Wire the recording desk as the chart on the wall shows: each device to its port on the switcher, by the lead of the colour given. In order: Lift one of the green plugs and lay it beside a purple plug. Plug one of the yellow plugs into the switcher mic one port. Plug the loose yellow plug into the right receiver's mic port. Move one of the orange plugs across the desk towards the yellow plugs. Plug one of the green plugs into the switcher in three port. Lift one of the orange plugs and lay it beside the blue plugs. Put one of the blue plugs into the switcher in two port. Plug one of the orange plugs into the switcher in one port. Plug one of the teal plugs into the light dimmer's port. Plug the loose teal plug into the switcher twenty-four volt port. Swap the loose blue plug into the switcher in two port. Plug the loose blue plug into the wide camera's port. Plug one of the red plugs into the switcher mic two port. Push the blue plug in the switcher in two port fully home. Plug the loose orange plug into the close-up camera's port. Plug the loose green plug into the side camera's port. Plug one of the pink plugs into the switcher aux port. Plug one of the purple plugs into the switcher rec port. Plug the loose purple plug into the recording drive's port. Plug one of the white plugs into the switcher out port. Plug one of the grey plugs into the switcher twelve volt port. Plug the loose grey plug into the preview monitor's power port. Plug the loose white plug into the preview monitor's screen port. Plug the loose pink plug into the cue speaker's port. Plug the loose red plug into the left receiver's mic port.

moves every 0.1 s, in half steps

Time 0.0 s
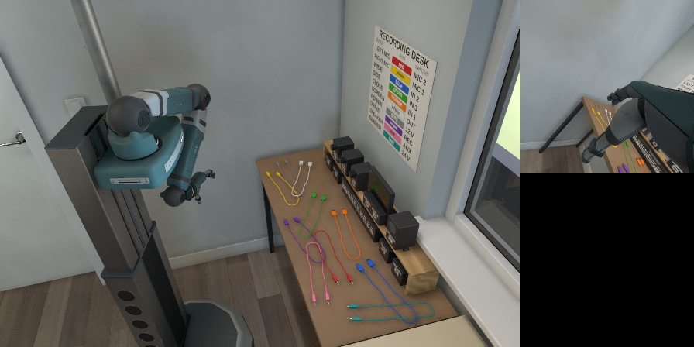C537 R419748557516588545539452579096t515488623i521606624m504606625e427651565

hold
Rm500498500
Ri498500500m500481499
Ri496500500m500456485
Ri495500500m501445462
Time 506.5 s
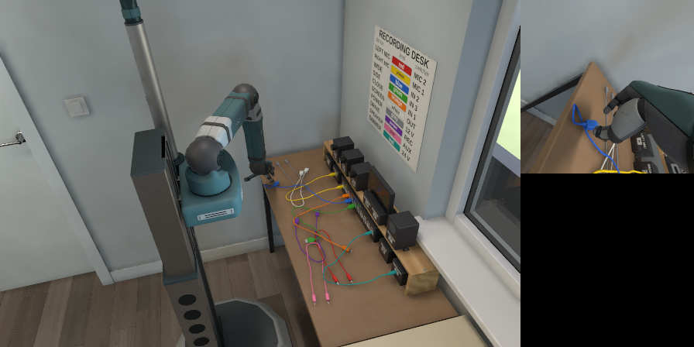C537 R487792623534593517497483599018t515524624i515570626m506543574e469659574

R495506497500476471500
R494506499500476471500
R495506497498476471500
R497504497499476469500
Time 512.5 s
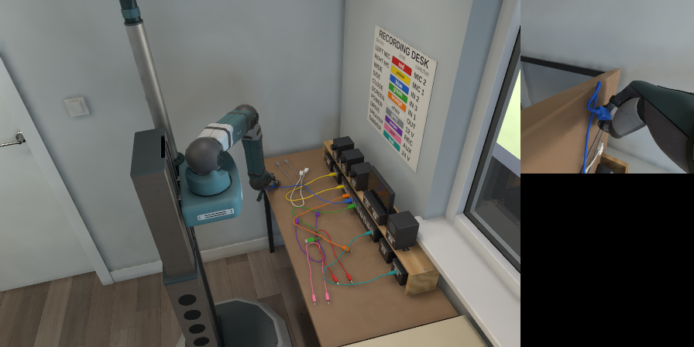C537 R492802629570561537453500588000t514539622i522549624m506544567e468680574

hold
Rt505513496m500500497
Rt503510497
Rt501503499i499496499m500500501
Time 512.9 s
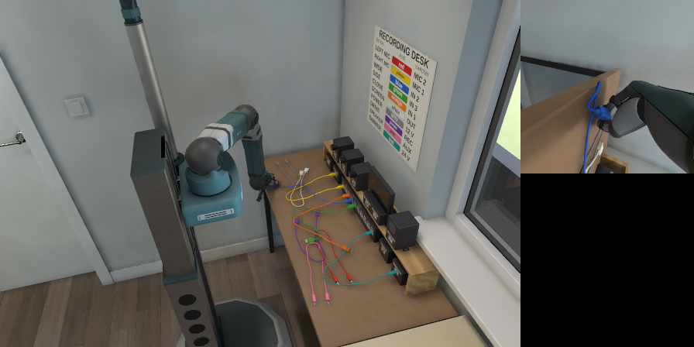C537 R492802629570561537453500588000t515538623i522549624m506544564e468680574

Rt499499500i500501500
R499506496t500498500i501503500
Rt500497500i502506500
Rt501488500i500519501m500500504
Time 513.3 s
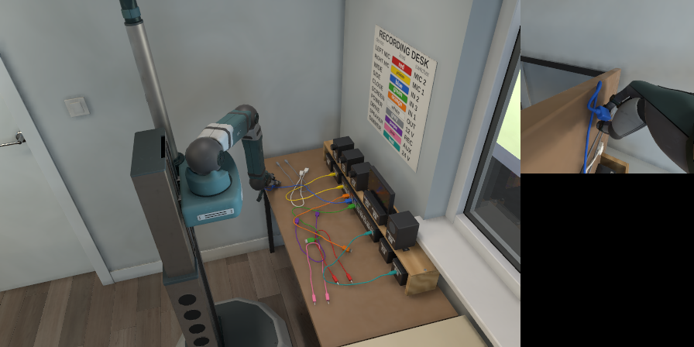C537 R492803629570561537453500588000t515535623i522550623m507544566e468680574

Rt500486501i497524502m500500506
Rt500492501i493526503m500500506
Ri490520501m500500504
Ri491511500m500500503
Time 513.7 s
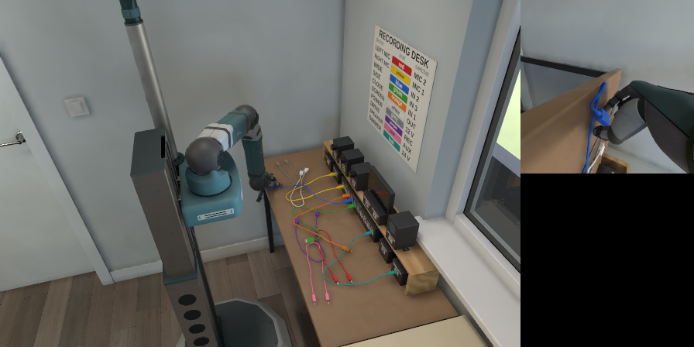C537 R492803629570562537453500588022t515524624i516576625m507544572e467680574

Ri498497500
Ri501491501
Ri502490500
hold
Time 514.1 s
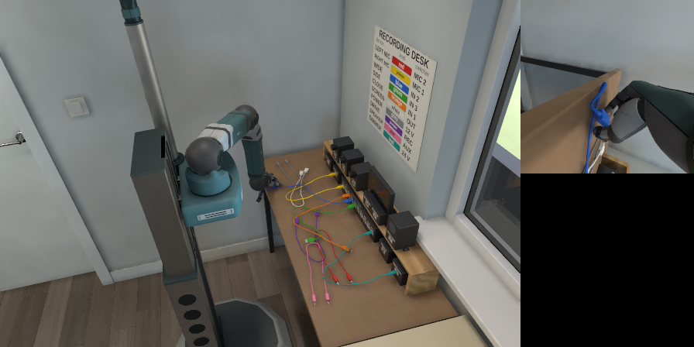C537 R492803629570562537453500588019t515524624i514572625m507544574e467680574

R500496500
R500484500i500499500
R500470500
R500458500
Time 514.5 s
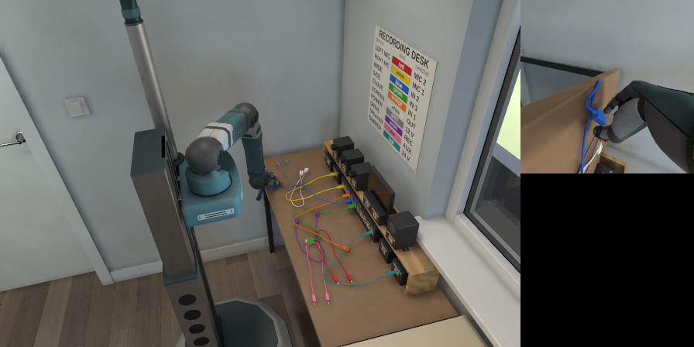C537 R492800629570562537453500588018t515524624i515570625m507544574e468677574

R500456500
R502462500
R502474500
R502486498
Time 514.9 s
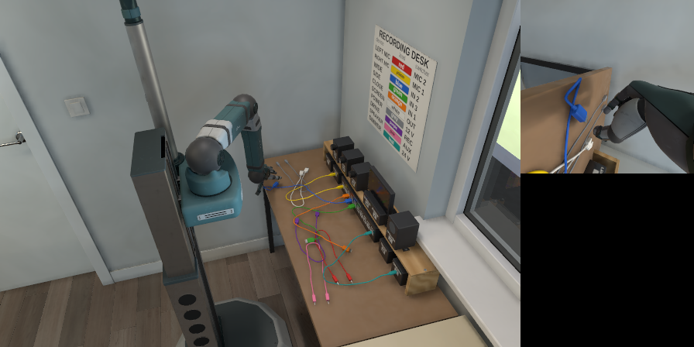C537 R492792629570562537453500588018t515524624i515569625m507544574e468669575

hold
hold
hold
hold
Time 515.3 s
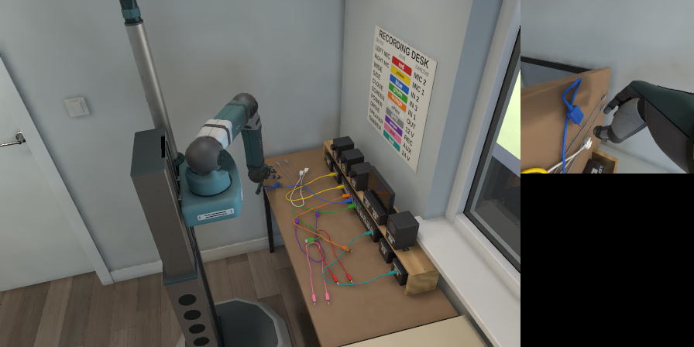C537 R492792629570562537453500588018t515524624i515569625m507544574e468669575

hold
hold
hold
hold
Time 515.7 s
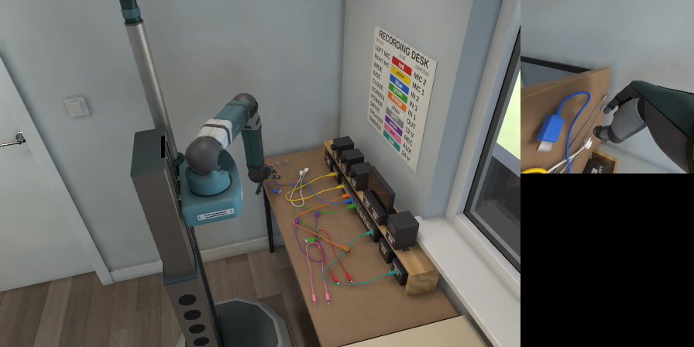C537 R492792629570562537453500588018t515524624i515569625m507544574e468669575

hold
hold
hold
hold
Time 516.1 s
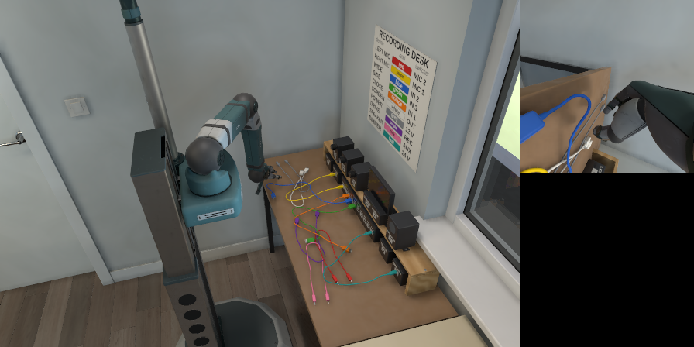C537 R492792629570562537453500588018t515524624i515569625m507544574e468669575

R499496496506506510500
R498494491510512519500
R499492487513516524500
R499490487515518526500
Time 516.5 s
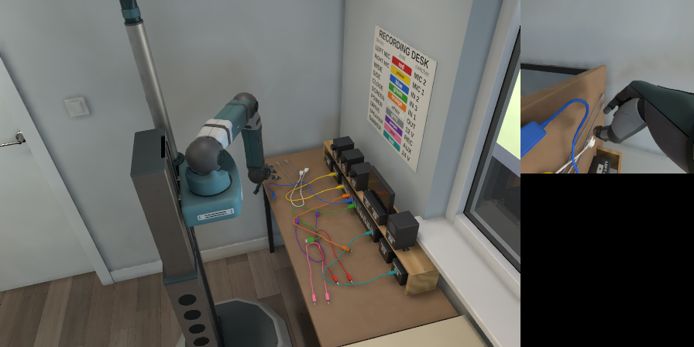C537 R491791627565567536460490591018t515524624i515569625m507544574e468668575

R499490487515518526500
R499490487517518526500
R499490485517518526500
R500492484514518528500
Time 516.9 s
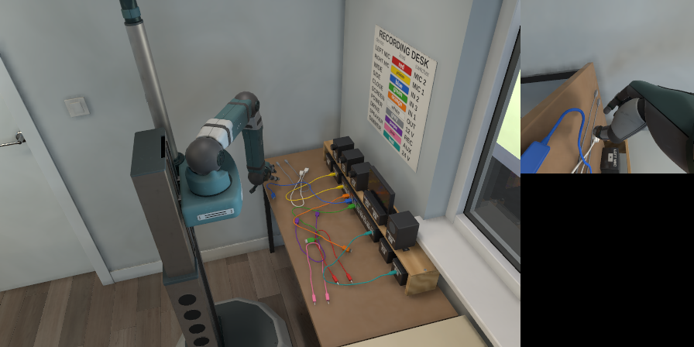C537 R491789624556575536476473593018t515524624i515569625m507544574e470667574

R501492486515518526500
R499492485517516526500
R499492485517516526500
R499492485517516526500
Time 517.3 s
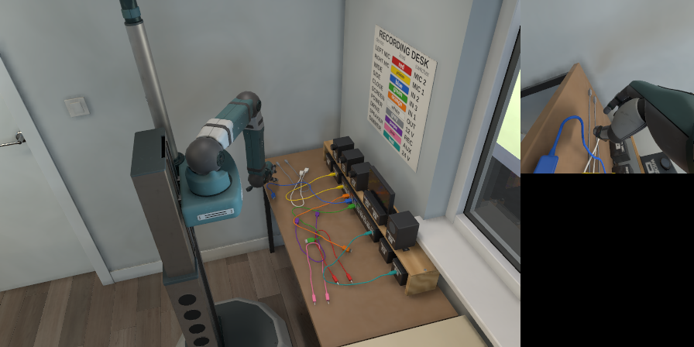C537 R490788621545581538495460591018t515524624i515569625m507544574e471667574

R500492484516516528500
R500492484516516528500
R501492486517516526500
R499494485517514524500
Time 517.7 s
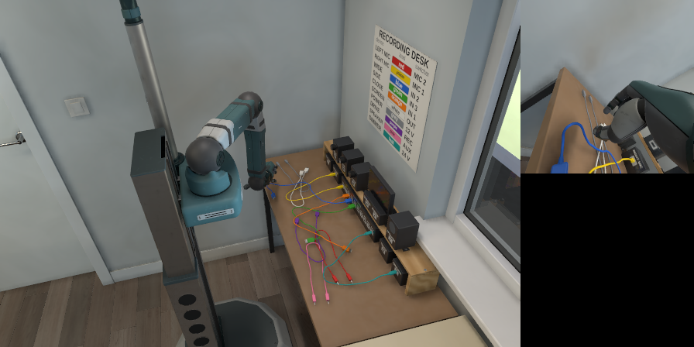C537 R489786618533584544514450585018t515524624i515569625m507544574e473667573

R501494488514512522500
R500496492511508515500
R501496496506504508500
hold
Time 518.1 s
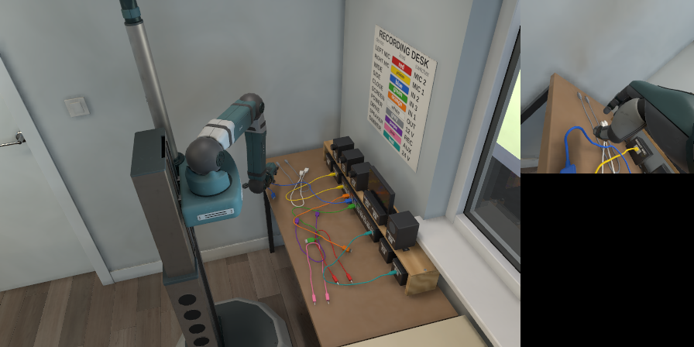C537 R489785617526584549526446580018t515524624i515569625m507544574e474668573

R500500498
hold
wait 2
R500504500
R500518500e500516500
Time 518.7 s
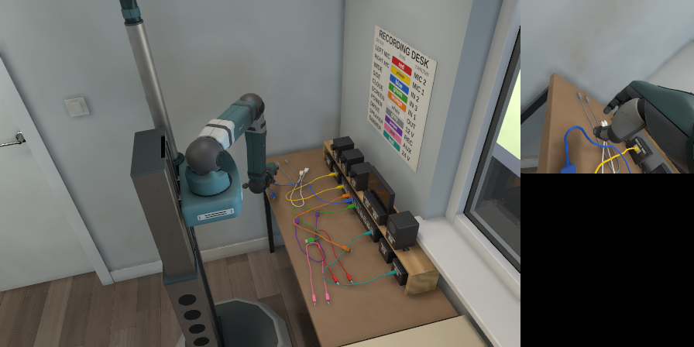C537 R489785617526584548526446580018t515524624i515569625m507544574e474668573

R500534500e500532500
R500540500e500540500
R500534500e502534502
R500518500
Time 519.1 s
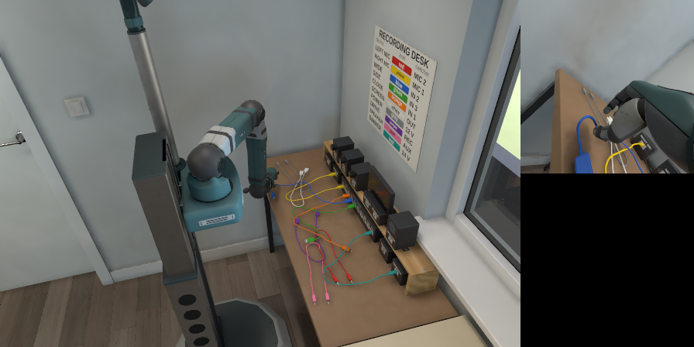C537 R489793617526584548526446580018t515524624i515569625m507544574e474676573

hold
hold
hold
hold
hold
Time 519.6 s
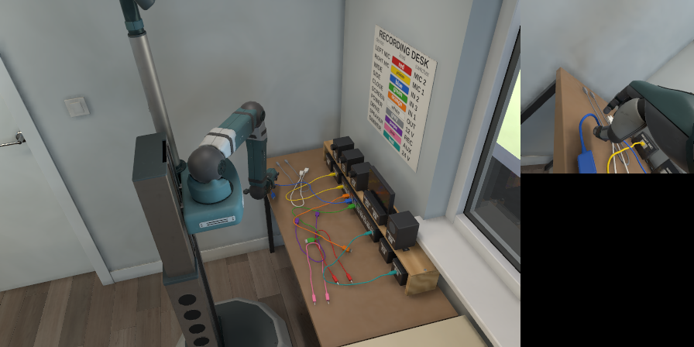C537 R489793617526584548526446580018t515524624i515569625m507544574e474677573

R499498494506506510500
R499494487512510521500
R499490485517514526500
R500490484518514529500
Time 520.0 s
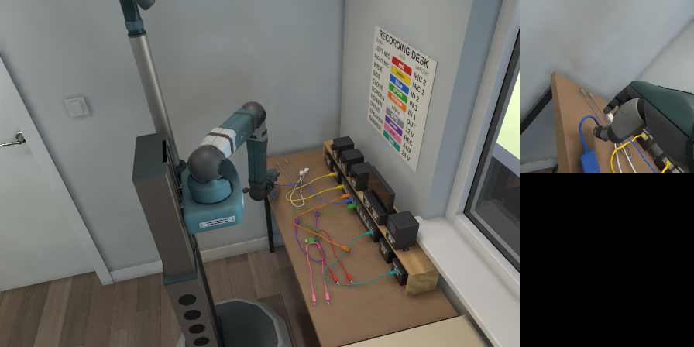C537 R489792615519583553537444574018t515524624i515569625m507544574e475677572

R500492484518514529500
R500492482520514529500
R500492482520514529500
R500494484520512529500
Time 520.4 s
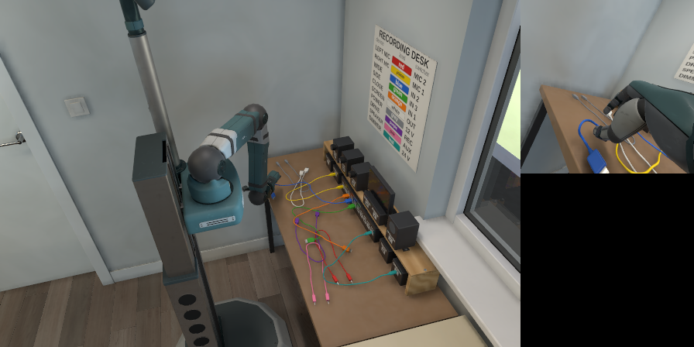C537 R488790612507577563557445561018t515524624i515569625m507544574e477679571

R500496484520512529500
R498498483520512529500
R498498483520512529500
R500500484522512530500
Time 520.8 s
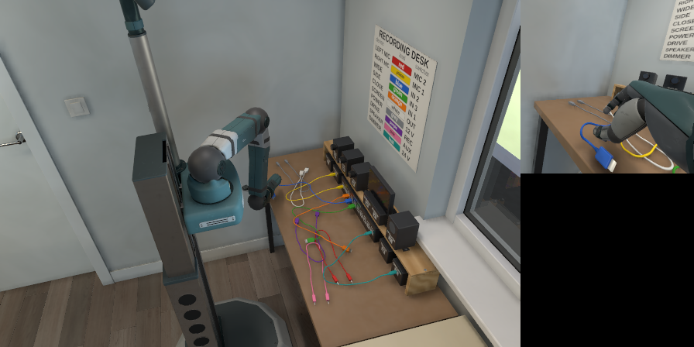C537 R487789609497568573573451548018t515524624i515569625m507544574e478683571

R500502482522510530500
R500506484520510529500
R500514484520510527500
R502522484519508525500
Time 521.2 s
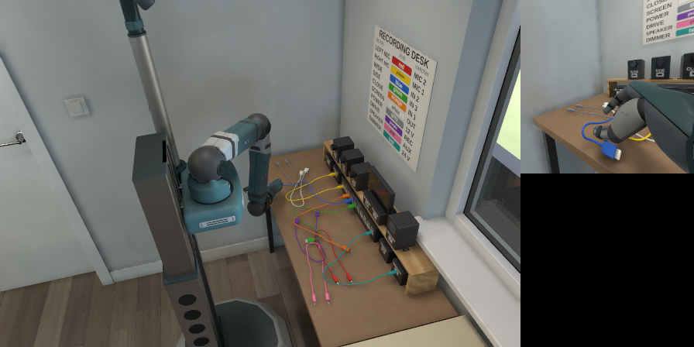C537 R487790606490554583586462535018t515524624i515569625m507544574e479689569

R505532489512506517500
R505534497
R504522499
hold
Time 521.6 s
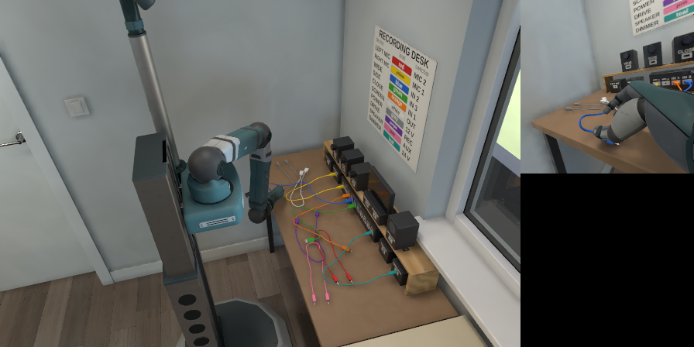C537 R487796605489549587589467531018t515524624i515569625m507544574e479696567

hold
R502500500500500500500
hold
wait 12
R497508493496500501500t500499500i500501500
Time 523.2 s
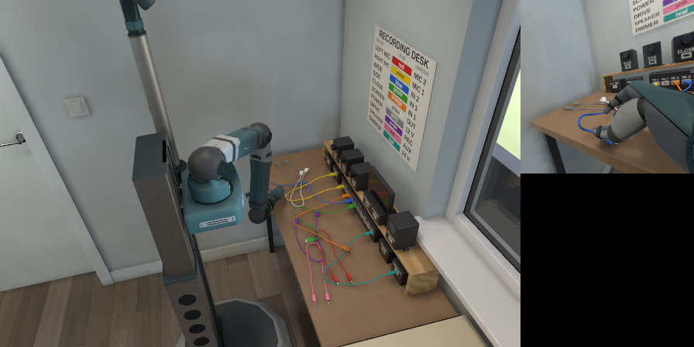C537 R488796605489549586589467531018t515524624i515569625m507544574e479696567

R494514488491500502500
R494516488491500502500
R498516491
R499516496498500502500
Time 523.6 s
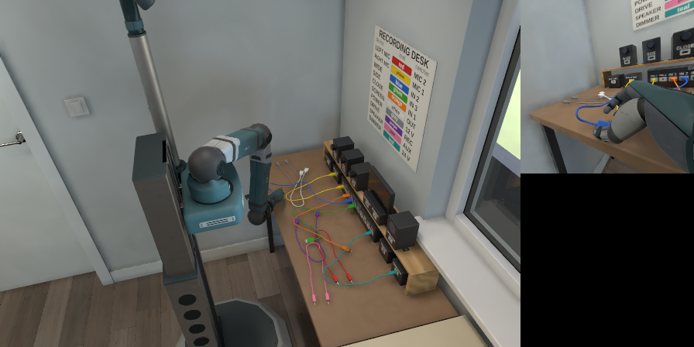C537 R487800602488553584590469532019t515523624i515570625m507544574e479697567

R498514498
R498512500
R500512500
hold
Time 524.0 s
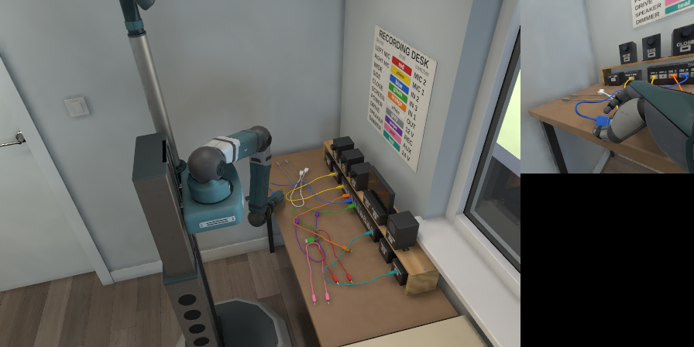C537 R486802602488553584590470532018t517524624i515570625m507544574e478700566

Rt499504500i500496500
R500504500
Ri500496500
Rt498502500i500497500
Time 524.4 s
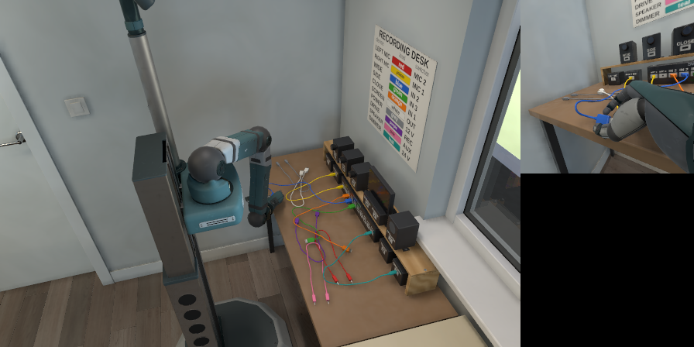C537 R486803602488553584590470532012t517528624i515566625m507544574e478700566

Rt498506499i501493499m500500497
Rt498510498i501490498
R502502500498500500500t499508498i501493498m500500497
R502502500492500506500m500500497
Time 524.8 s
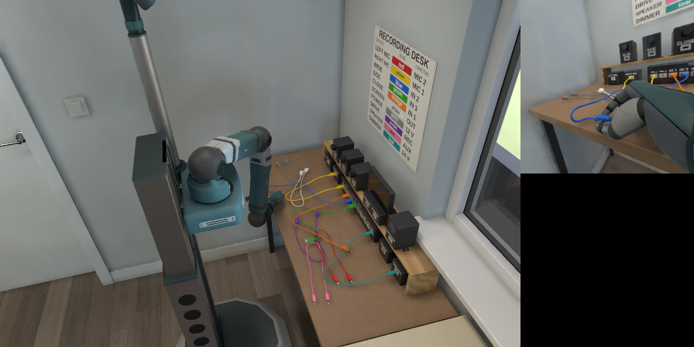C537 R486803602487554583590471533002t516535623i516560624m507544571e478700566

R504500501487502511500t500499500i500501500m500500497
R506500501484502515500t499498501m500500497
R503502503484502515500
R502502500490502510500t499500500
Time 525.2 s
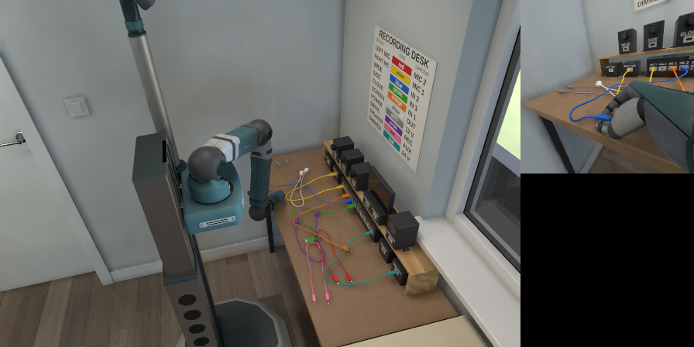C537 R487803602483561577593483533003t517534623i516560624m507544568e479693568

Rt498499500
R500500500498500500500t498498501i499501501m500500501
R500500500498500502500
R503502503490500506500t498497501i499501501m499500502
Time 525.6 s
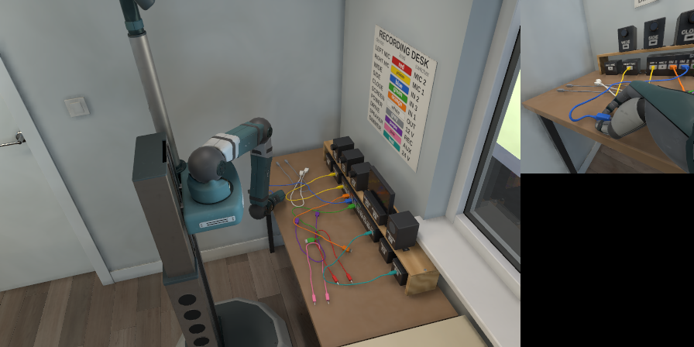C537 R487803602482562576593486533004t517535624i515562625m507544568e480692568

R505502505481502510500i500502500m499500502
R507502506476502513500t498496500i500502500m499501503
R507502504476502513500t497496501m500500502
R505502503484500509500t497496500m500500502
